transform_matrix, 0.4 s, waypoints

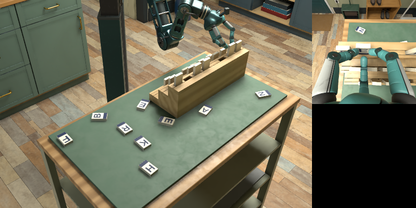R 422 -349 1037, 50 -51 -70, -86 -35 -36, 19, tips 0 -24 152, 20 11 153, -6 3 146. Base. Camera 135 -1668 1776, -1 78 -63, 100 1 0
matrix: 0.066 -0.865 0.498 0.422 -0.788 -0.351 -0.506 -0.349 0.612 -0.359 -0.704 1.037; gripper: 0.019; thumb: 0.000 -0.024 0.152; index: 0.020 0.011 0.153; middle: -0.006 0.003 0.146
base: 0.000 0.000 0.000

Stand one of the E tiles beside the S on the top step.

matrix: 0.065 -0.865 0.498 0.421 -0.788 -0.351 -0.507 -0.348 0.613 -0.359 -0.704 1.027; gripper: 0.003; thumb: 0.000 -0.012 0.147; index: 0.005 0.002 0.145; middle: -0.005 0.003 0.146
